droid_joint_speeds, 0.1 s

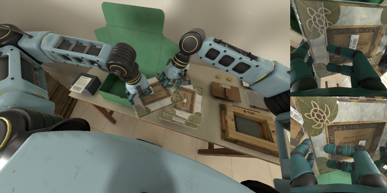R joints 87 21 -83 94 100 -88 -57, 417 17 149, -17 20 -96, -62 74 26, 32, tips 19 -66 129, 19 -17 103, -19 -17 103, -19 -66 129. L joints 99 56 -95 141 -94 75 37, 343 102 149, 18 -21 -96, 63 -73 27, 36, tips 19 -16 115, 19 -68 127, -19 -68 127, -19 -17 103. Torso joints 678. Base. Camera 117 22 541, 48 15 -87, 31 -95 0

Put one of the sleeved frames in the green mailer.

[0.02, -0.35, -0.03, -0.19, -0.12, 0.14, 0.76, 0.85, 0.000, 0.000, 0.000, 0.000, 0.000, 0.000, 0.000, 0.000, 0.000, 0.000, 0.000, 0.000, -0.08, 0.62, 0.05, -0.21, 0.36, 0.03, -1.57, 0.81, 0.000, 0.000, 0.000, 0.000, 0.000, 0.000, 0.000, 0.000, 0.000, 0.000, 0.000, 0.000, 0.000, 0.000, 0.000, 0.00]
